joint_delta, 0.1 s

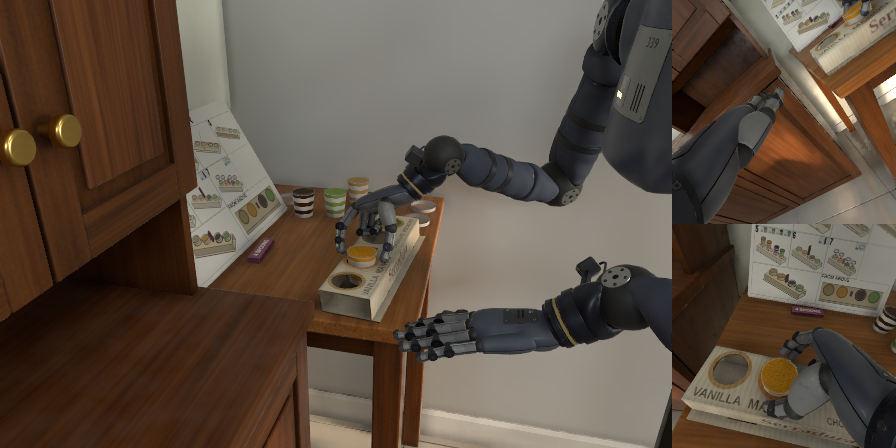R joints 7 18 -30 116 3 -69 65, 499 -77 862, 16 46 -88, 95 -31 0, 68, tips 15 5 124, 23 88 125, 6 88 125, -10 40 64, -21 40 57. L joints -22 56 -43 137 -35 -56 77, 320 199 828, 31 -3 -95, -95 11 -31, 31, tips 55 -104 74, 27 -144 97, 4 -155 100, -18 -145 97, -40 -123 85. Torso joints 739. Base. Camera 393 803 1302, 16 -90 -40, -99 -17 -1

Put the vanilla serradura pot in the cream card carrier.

R501500500501500498500501t500500500i500501500m500500500r500500502l500500501 L500500500500500500500501t500500500i500500500m500500500r499500500l500501501 B500500500
